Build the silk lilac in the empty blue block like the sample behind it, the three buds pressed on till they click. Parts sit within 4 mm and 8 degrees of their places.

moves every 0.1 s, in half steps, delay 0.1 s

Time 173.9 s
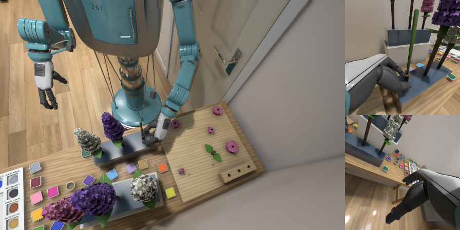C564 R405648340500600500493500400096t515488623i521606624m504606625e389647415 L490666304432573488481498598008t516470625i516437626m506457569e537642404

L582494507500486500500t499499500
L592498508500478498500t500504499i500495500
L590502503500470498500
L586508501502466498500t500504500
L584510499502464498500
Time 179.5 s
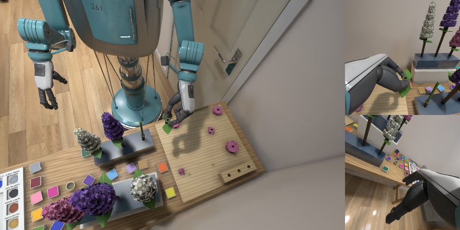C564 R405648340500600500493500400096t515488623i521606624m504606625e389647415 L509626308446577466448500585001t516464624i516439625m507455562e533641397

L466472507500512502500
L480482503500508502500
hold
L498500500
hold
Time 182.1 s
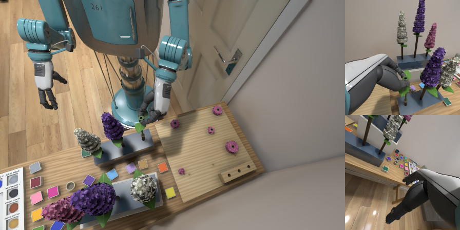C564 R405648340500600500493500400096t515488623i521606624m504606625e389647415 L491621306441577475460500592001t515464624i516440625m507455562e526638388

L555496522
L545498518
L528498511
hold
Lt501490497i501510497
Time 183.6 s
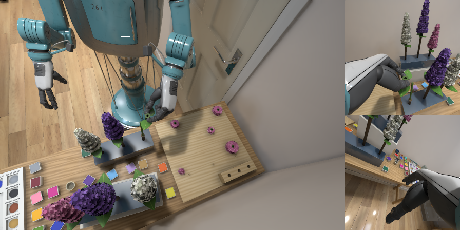C564 R405648340500600500493500400096t515488623i521606624m504606625e389647415 L493620307441577474460500591001t515463624i516440625m507455562e530638389

L478520489
L494524498
L500520500
L502516502
hold
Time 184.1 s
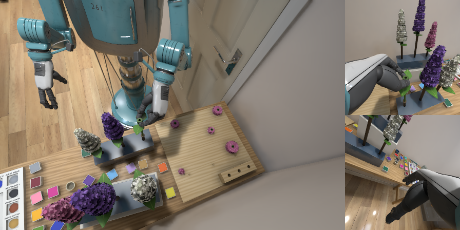C564 R405648340500600500493500400096t515488623i521606624m504606625e389647415 L489623305441576473459500591001t517463624i516440625m507455562e526638388

hold
L500512500t497490497
hold
L500506500
L500496500
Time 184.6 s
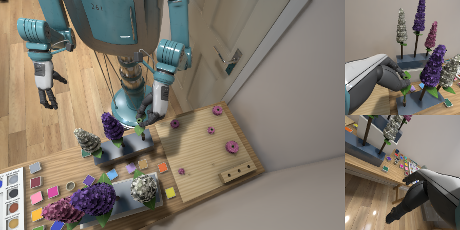C564 R405648340500600500493500400096t515488623i521606624m504606625e389647415 L489624305441576473459500591001t518463624i516440625m507455562e526639389

L504486502
L512480504
L530480513t500493498i501508497
L549488522
L555496524
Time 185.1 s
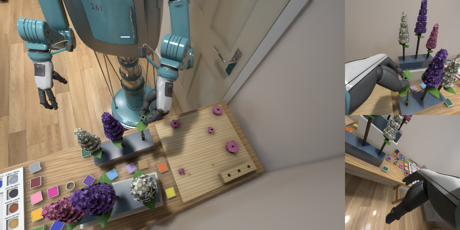C564 R405648340500600500493500400096t515488623i521606624m504606625e389647415 L494620307441577474459500591002t515464624i516440625m507455562e529638389

L545500520
L528500513
hold
hold
Lt501492498
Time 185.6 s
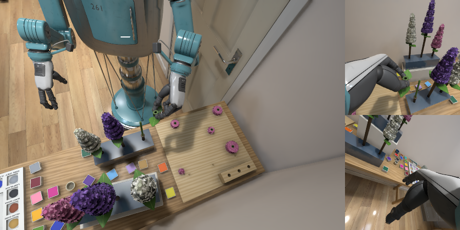C564 R405648340500600500493500400096t515488623i521606624m504606625e389647415 L501620310441577474459500591002t515464624i516440625m507455562e533638392

Li501509498
Lt502491497
Li501509497
hold
Lt501491497i502510497
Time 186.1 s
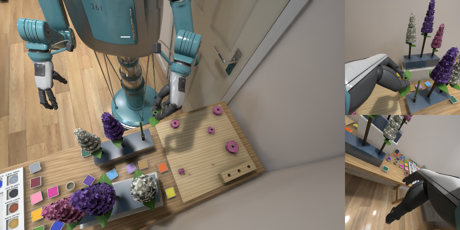C564 R405648340500600500493500400096t515488623i521606624m504606625e389647415 L501620310441577474459500591002t515464624i516440625m507455562e533638391

L498500498t501490497
L482502493
L464502487
L451502480t501489497i501511496
L445504478500498500500
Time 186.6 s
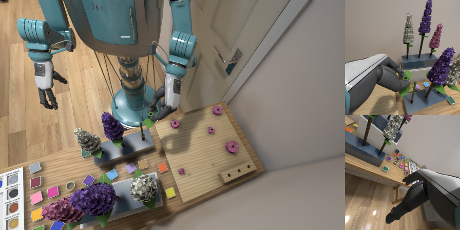C564 R405648340500600500493500400096t515488623i521606624m504606625e389647415 L495620308441577474459500591001t516464624i516440625m507455562e530638389

L459512482
L478520491
L494522498
L500520500
hold
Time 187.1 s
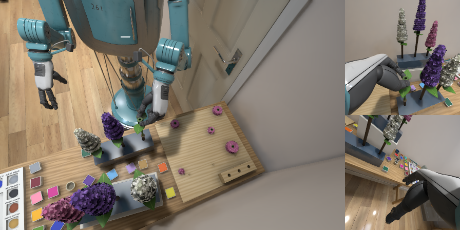C564 R405648340500600500493500400096t515488623i521606624m504606625e389647415 L489624305442577474458500591002t516464625i516440625m507455562e526639389

L500506500
hold
hold
hold
L500516500
L500534500
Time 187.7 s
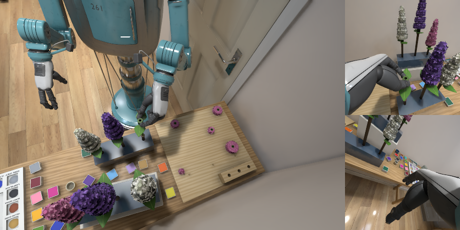C564 R405648340500600500493500400096t515488623i521606624m504606625e389647415 L489625305442577473458500591003t516465625i516439625m507455562e526640390

L500556500
L500570500
L500578500
L500578500
L500574500
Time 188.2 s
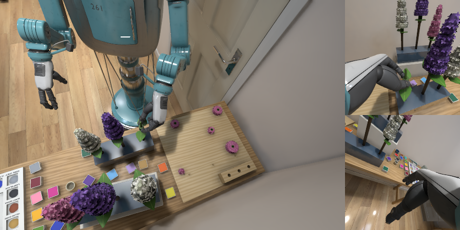C564 R405648340500600500493500400096t515488623i521606624m504606625e389647415 L489642305442577474458500591003t515465625i515439625m507455562e526644401

L500566502t500491497i501509497
L500550502t500497499i500503499
L500534500t500501500i500499500
L500516500t500501500i500499500
L500506500t500502500i500498500
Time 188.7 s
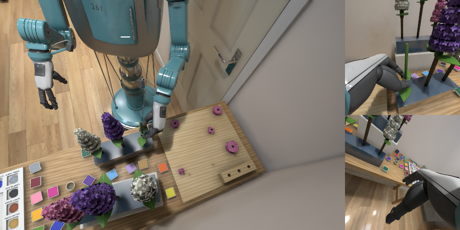C564 R405648340500600500493500400096t515488623i521606624m504606625e389647415 L489655305442577474458500591005t515466625i515438625m507455562e526646406

Lt500502500i500498500
Lt500504500i500496500
Lt500504500i500497500
Lt500504500
Lt499503500i500498500
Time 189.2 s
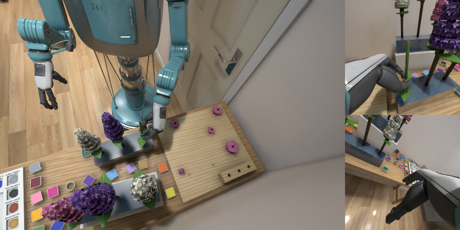C564 R405648340500600500493500400096t515488623i521606624m504606625e389647415 L489656305442577474458500591010t516470625i515435625m507455562e526646406

Lt499503500
Lt499502500
hold
Li500501500m499501512
Lt499495499i500502500
Lt499493498i500504499m500501506
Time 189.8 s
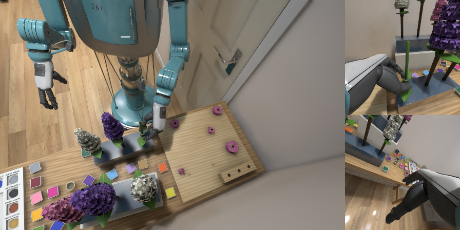C564 R405648340500600500493500400096t515488623i521606624m504606625e389647415 L489656305442577474458500591013t516473625i516433625m506457568e526646406

L502498500m500499498
L504494500t500497499m500500497
L520488507m500500497
L541486518t500499500
L571492523500494500500m500500499
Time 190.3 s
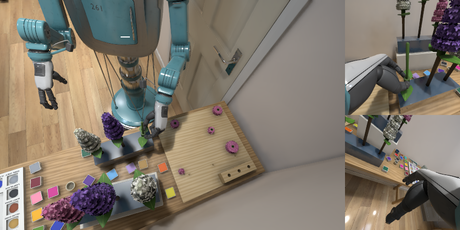C564 R405648340500600500493500400096t515488623i521606624m504606625e389647415 L493654307442577474458500591005t515466623i516437624m506456568e529646407

L593500520500484500500t500504501i500497501m500500502
L604512514500476500500t500512501i500490501m500501503e536496541
L608520508500470500500t500517501i500485501m500501504e527498539
L608524504500466500500t500520501i499482501m500500502e517500533
L608524504500466500500t500518500i499484500m500499503e509502528
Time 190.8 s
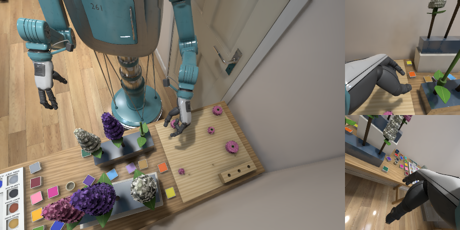C564 R405648340500600500493500400096t515488623i521606624m504606625e389647415 L517656310448577463442500582022t515479624i516425625m506457572e536645416

L606524504500466498500i500490500
L606524504500466498500
L606524502500468500500
L606524502500468500500
L606524504500466498500
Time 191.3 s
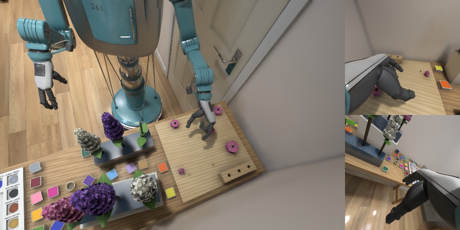C564 R405648340500600500493500400096t515488623i521606624m504606625e389647415 L549663311462577448419500559044t515493624i515413626m506456574e538645421

L606524504500466500500
L606524502500466500500
L606524502500466498500e507496482
L604524502500468498500
L602522502500468498500
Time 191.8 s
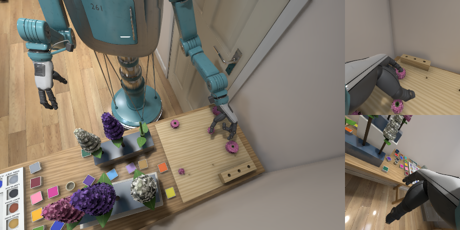C564 R405648340500600500493500400096t515488623i521606624m504606625e389647415 L574669312478577440406500535044t515494624i515413626m506456574e538645418

L586518501500472500500
L564514500500478500500
L540508502500486498500
hold
L502500500
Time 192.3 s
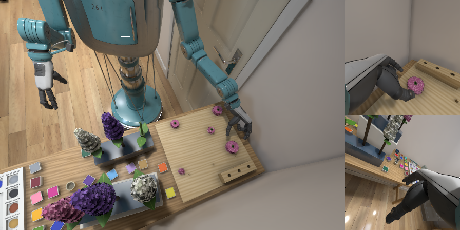C564 R405648340500600500493500400096t515488623i521606624m504606625e389647415 L592673312490577437401500516044t515494624i515413626m506456574e540643412

L498500500500500500500
hold
L500500500
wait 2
L497512484
L493526470
L491538462
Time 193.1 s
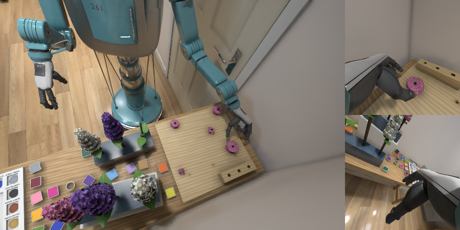C564 R405648340500600500493500400096t515488623i521606624m504606625e389647415 L592674310490577437401500516044t515494624i515413626m506456574e539643411

L493542462
L493538472
L495530484t500496500i500502500
L498518494t500493500i500504500
L500508498i500505500
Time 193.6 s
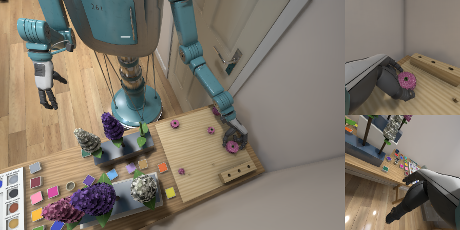C564 R405648340500600500493500400096t515488623i521606624m504606625e389647415 L590684303490577437401500516040t515491624i515414626m506456574e537642402

Lt500495500i500505500
Lt500497500i500505500
Lt500497500i500505500
Lt500501500i500501500
Lt500496500i500504500m500500499
Lt501491499i501508499m500500497
Lt501488499i501511499
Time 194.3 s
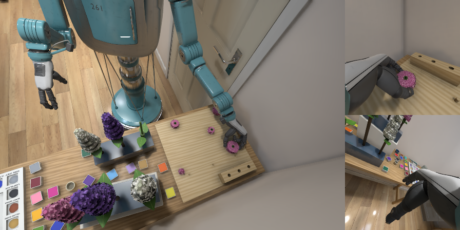C564 R405648340500600500493500400096t515488623i521606624m504606625e389647415 L590684303490577437401500516033t515487624i515420626m506456574e537642402

L500488500m500500497
L500466500t501487499i501512499m500500497
L488440502500504500500m500500497
L468422505500510500500m500500497e509504524
L442420506500518500500i500513498m500500497
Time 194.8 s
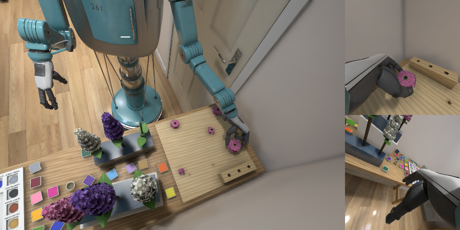C564 R405648340500600500493500400096t515488623i521606624m504606625e389647415 L589675303489577437402500518031t515485624i516421626m506456569e537642403

L418430509500524500500
L406440508500528500500m500500497
L402444508500528500500
L402444510500528502500
L402444510500530502500t500488498m500499498e504502512
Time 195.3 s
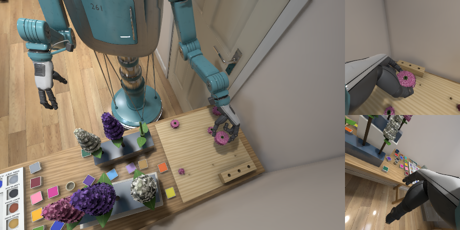C564 R405648340500600500493500400096t515488623i521606624m504606625e389647415 L566658305476577441408501538032t515485625i514421625m506456565e537644410

L402442508500530500500e506498506
L402442508500528500500e502498496
L402442508500528502500
L402444508500530502500
L402442508500530500500
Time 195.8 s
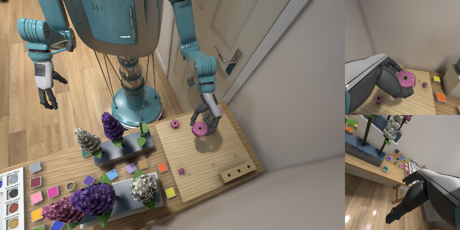C564 R405648340500600500493500400096t515488623i521606624m504606625e389647415 L537641308460577450422500563032t515485624i515421625m506455563e536644410

L404444508500528500500
L404442508500528500500
L402442508500528502500
L410446508502528502500
L422454507502524500500
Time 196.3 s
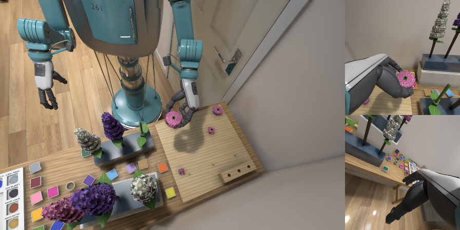C564 R405648340500600500493500400096t515488623i521606624m504606625e389647415 L514628310450577460438500578032t515486624i515421625m506455563e533643402

L438464506500518500500
L454474504500514502500
L472484501500508502500
L488494500500504500500t499487499i502512499
L498498500
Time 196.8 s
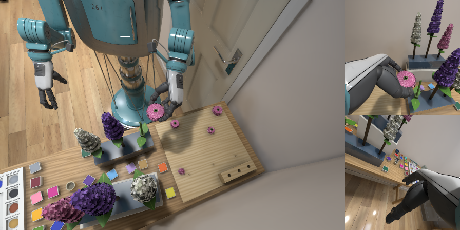C564 R405648340500600500493500400096t515488623i521606624m504606625e389647415 L501620311445577467449500586032t515485624i515421625m506455563e530640393

hold
hold
hold
L482502489
L465502481
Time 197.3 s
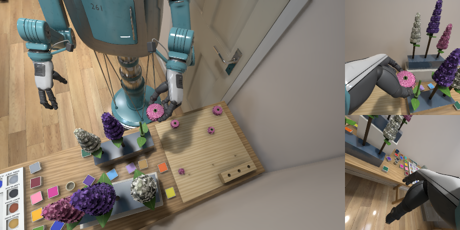C564 R405648340500600500493500400096t515488623i521606624m504606625e389647415 L500620311445577467449500586032t513485625i516421626m506455563e529640392

L449502472
L445504470e485488475
L459512478t502488498e497492486
L482518489
L494522496
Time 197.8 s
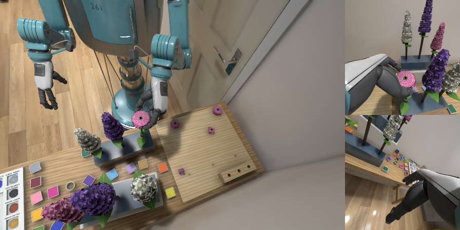C564 R405648340500600500493500400096t515488623i521606624m504606625e389647415 L489623305445577467449500586032t514485624i516421626m506455563e525638388

L498520500
L500516500
hold
hold
hold
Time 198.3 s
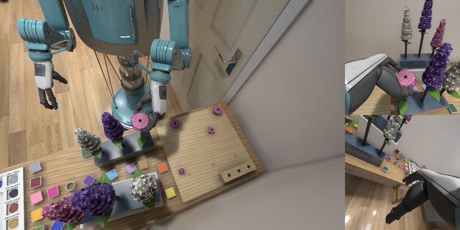C564 R405648340500600500493500400096t515488623i521606624m504606625e389647415 L489626304445577467449500586032t515485624i516421626m506455563e525639390

hold
hold
L500490500
L502478502
L508474504
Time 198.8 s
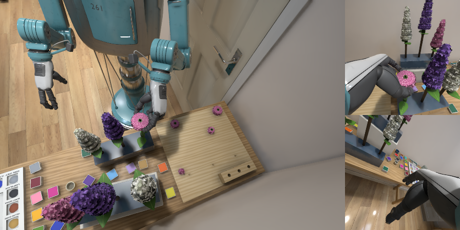C564 R405648340500600500493500400096t515488623i521606624m504606625e389647415 L489624305445577467449500586032t515485624i516421626m506455563e525639390

L518478511
L537488521
L553494530
L549498528
L535500519
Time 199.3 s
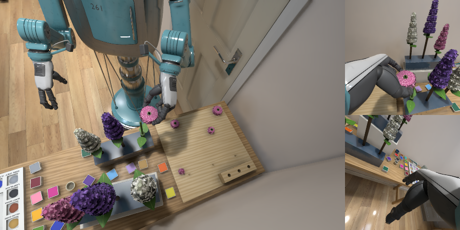C564 R405648340500600500493500400096t515488623i521606624m504606625e389647415 L497620310445577467449500586032t515485624i516421626m506455563e529639391

L518500509
hold
hold
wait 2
L506520498
L514542497
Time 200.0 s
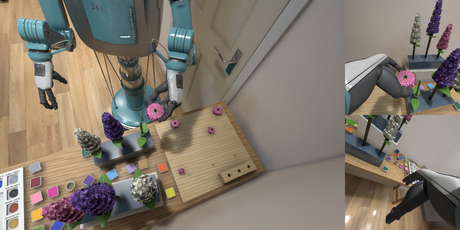C564 R405648340500600500493500400096t515488623i521606624m504606625e389647415 L501620311445577467449500586032t515485624i516421626m506455563e533640394

L522568493
L528586491
L530598489
L532600489
L534600489
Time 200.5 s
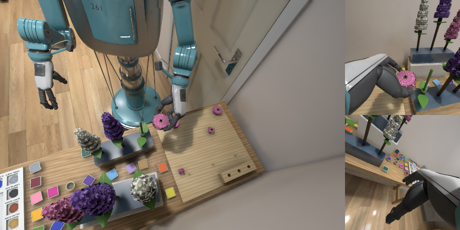C564 R405648340500600500493500400096t515488623i521606624m504606625e389647415 L507641309445577468449500586032t515485624i516421626m506455563e535644408

L534600489
L532600489
L530600489
L528596491
L524588493
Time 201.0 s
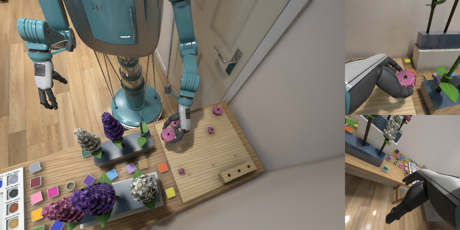C564 R405648340500600500493500400096t515488623i521606624m504606625e389647415 L515665307445577468449500586032t515485624i516421626m506455563e536645415

L512568496
L504546498
L500524500
hold
hold
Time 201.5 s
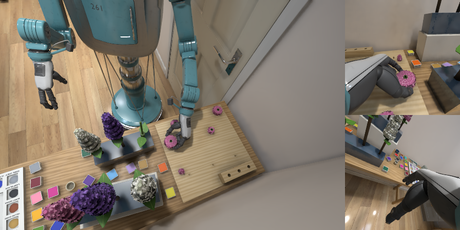C564 R405648340500600500493500400096t515488623i521606624m504606625e389647415 L518681306445577467449500586032t515485624i516421626m506455563e536645416

hold
L500502500
L500506500
L500510500
L500510500
L500510500
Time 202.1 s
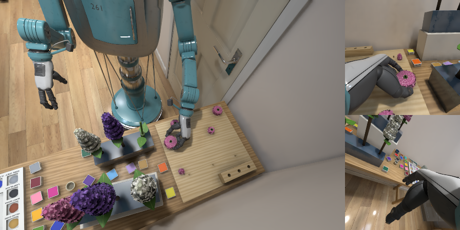C564 R405648340500600500493500400096t515488623i521606624m504606625e389647415 L518682306445577467449500586032t515485624i516421626m506455563e535645416

L500510500
L500512500
L500512500
L500510500
L500500500
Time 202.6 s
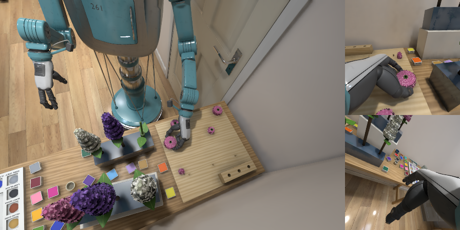C564 R405648340500600500493500400096t515488623i521606624m504606625e389647415 L518684306445577467449501586032t515485624i516421626m506455563e535646415

hold
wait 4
Lt501491499i500509499
Lt500497500i500502500
Lt500501500i500499500
Lt500501500i500499500
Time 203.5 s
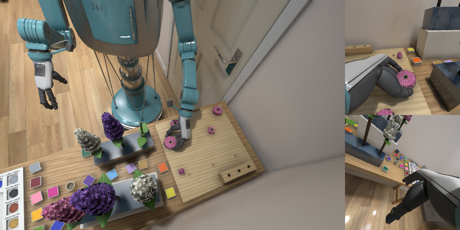C564 R405648340500600500493500400096t515488623i521606624m504606625e389647415 L518684306445577467449500586033t515486624i516420626m506455563e535646415

Lt500502500i500498500
Lt500502500i500498500
Lt500506500i500494500m500501502
Lt500507500i500493500m500501506
Lm500502507
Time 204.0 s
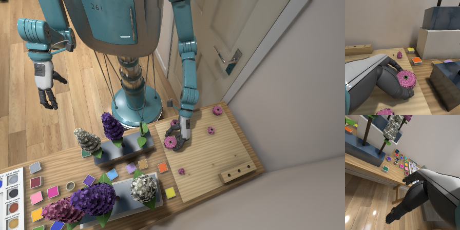C564 R405648340500600500493500400096t515488623i521606624m504606625e389647415 L518684306445577467449500586040t515491624i516416626m506456564e535646415

Lm500501507
Lm500500506
hold
hold
L504486502
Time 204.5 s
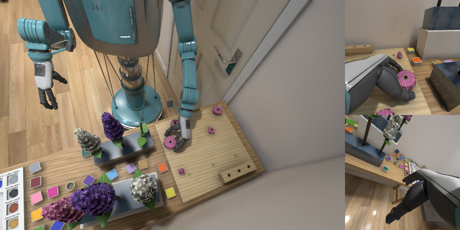C564 R405648340500600500493500400096t515488623i521606624m504606625e389647415 L518684306445577467449500586046t515495624i516412626m506457574e535646415

L508470504
L518452511500496500500
L523442517500490500500t500499500i499501500
L525456521500484500500t501495500i500503500
L523478521500478500500t501499500i500501500
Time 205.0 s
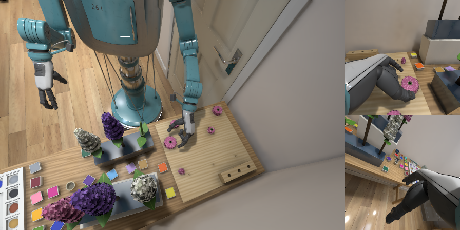C564 R405648340500600500493500400096t515488623i521606624m504606625e389647415 L522674308447577464445500583045t515495624i515412626m506457574e537645418

L517494517500480502500t500496500i500503500
L512498510500486500500t500501500i500499500
L506502504500492500500
Lt500502500
hold
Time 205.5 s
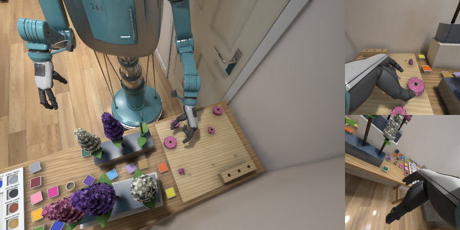C564 R405648340500600500493500400096t515488623i521606624m504606625e389647415 L526672311451576458435500576043t515493624i515413626m506457574e532647423

hold
hold
L488512492
L475524483
L467536477e495500480
L469542477e501498480
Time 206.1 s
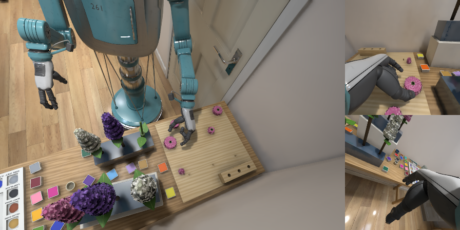C564 R405648340500600500493500400096t515488623i521606624m504606625e389647415 L522677308451577458435500576044t515493624i515413626m506457574e529648420

L479538483
L486530491500502500500t500497500i500501500
L494518496t500495500i500504500
L498508498500500500500t500495500
Lt500495500i500504500
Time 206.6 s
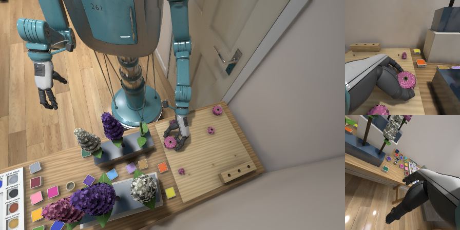C564 R405648340500600500493500400096t515488623i521606624m504606625e389647415 L518684306451577458435500576040t515490624i515415626m506457574e529648418

Lt500496500i500504500
Li500504500
Lt500497500i500504500
Lt500498500i500502500
Lt500494500i500506500m500500498
Lt501489499i501510499m500500497
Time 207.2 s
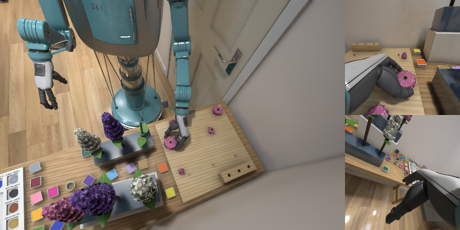C564 R405648340500600500493500400096t515488623i521606624m504606625e389647415 L518684306451577458435500576034t515487624i515419626m506457574e528648417

L500490500t501489499i501511499m500500497
L500472500t501487498i501513498m500500497
L498446500m500500497
L494420502500502500500m500500497
L486404505500504500500m500500497
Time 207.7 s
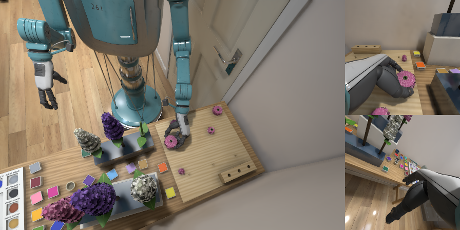C564 R405648340500600500493500400096t515488623i521606624m504606625e389647415 L518678306451577458435500576032t515486624i515421625m506457569e529648417

L476400509500508500500
L468402511500510500500m500500497
L466402509500510500500
L466402509500510500500
L468402511500510500500m500499498
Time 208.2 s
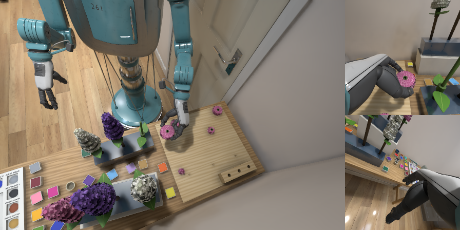C564 R405648340500600500493500400096t515488623i521606624m504606625e389647415 L512652308449577461440500580032t515486624i515421625m506456565e530646413

L468404511500510500500e508484446
L466404511500510500500e506480438
L470414509502510500500e500478440
L478432507502508502500e496480450
L484452505
